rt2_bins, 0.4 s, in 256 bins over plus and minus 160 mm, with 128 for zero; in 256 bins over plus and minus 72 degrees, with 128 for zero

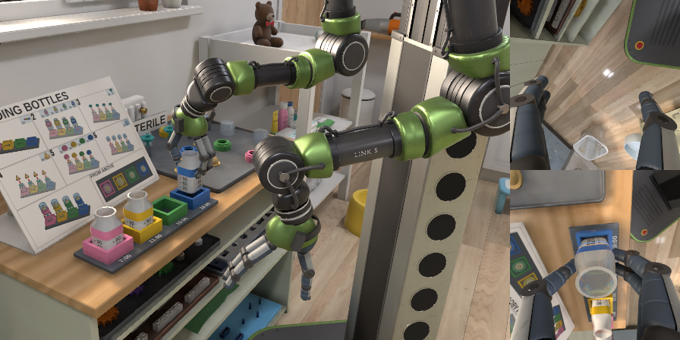R 376 -177 103, 0 0 -100, -76 65 0, 44, tips 0 -30 145, 12 31 147, -12 31 147. L 257 219 48, 30 0 -95, -95 0 -30, 126, tips 0 75 145, 12 -74 147, -12 -74 147. Base. Camera 429 911 592, -18 -89 -41, -98 17 5

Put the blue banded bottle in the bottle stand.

0 129 127 108 128 128 128 195 128 128 128 128 128 128 128 128 128 128 128 128 128 128 128 0 128 128 128 128 128 128 128 128 128 128 128 128
